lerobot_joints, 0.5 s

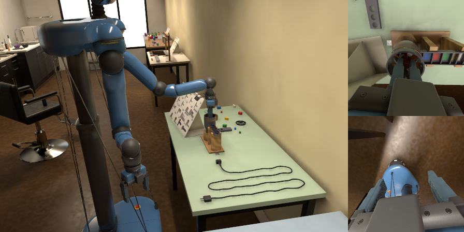R joints 80 -6 117 0 -111 -25, 136 -520 138, 0 0 -100, -82 -58 0, 94. L joints -12 36 66 0 -102 2, 629 97 181, 0 0 -100, -18 -98 0, 14. Torso joints 782. Base. Camera 202 -1451 886, 11 91 -40, 99 -14 -5
{"right_j1.pos": 79.7, "right_j2.pos": -5.8, "right_j3.pos": 116.9, "right_j4.pos": -0.1, "right_j5.pos": -111.3, "right_j6.pos": -24.9, "right_grip.pos": 100, "left_j1.pos": -12.3, "left_j2.pos": 35.9, "left_j3.pos": 66.4, "left_j4.pos": -0.2, "left_j5.pos": -102.1, "left_j6.pos": 1.9, "left_grip.pos": 15, "t1.pos": 782.1, "forward.pos": 0.0, "left.pos": 0.0, "turn_left.pos": 0.0}

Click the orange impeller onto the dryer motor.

{"right_j1.pos": 79.7, "right_j2.pos": -5.8, "right_j3.pos": 116.9, "right_j4.pos": -0.1, "right_j5.pos": -111.2, "right_j6.pos": -24.9, "right_grip.pos": 100, "left_j1.pos": -12.3, "left_j2.pos": 35.9, "left_j3.pos": 66.4, "left_j4.pos": -0.2, "left_j5.pos": -102.3, "left_j6.pos": 1.9, "left_grip.pos": 0, "t1.pos": 782.5, "forward.pos": -0.1, "left.pos": 0.0, "turn_left.pos": 0.0}
